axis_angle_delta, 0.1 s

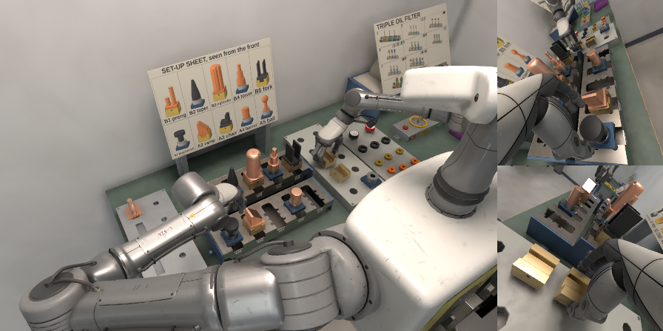R 595 -309 54, 0 0 -100, 0 100 0, 46, tips 13 19 134, 25 81 135, 6 81 136, -11 44 66. L 478 153 138, 0 0 -100, -42 91 0, 61, tips 12 -12 134, 26 -89 136, 6 -89 135, -11 -44 69. Base. Camera -81 415 975, 61 -35 -71, -50 -86 0

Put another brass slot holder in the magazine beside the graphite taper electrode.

right position: 0.0 0.1 4.0; rotation: 0.47 -0.79 -0.39 0.1; gripper: 3.2; thumb: 0.3 3.2 -0.8; index: -0.2 -1.6 -0.3; middle: -0.1 -1.6 -0.5; ring: 0.0 0.1 -0.3
left position: 0.9 0.7 1.4; rotation: -0.23 -0.75 -0.62 0.8; gripper: 6.1; thumb: 0.0 -0.1 0.0; index: 0.0 0.0 0.0; middle: 0.0 0.0 0.0; ring: 0.0 0.1 0.2
base: 0.0 0.0 0.0
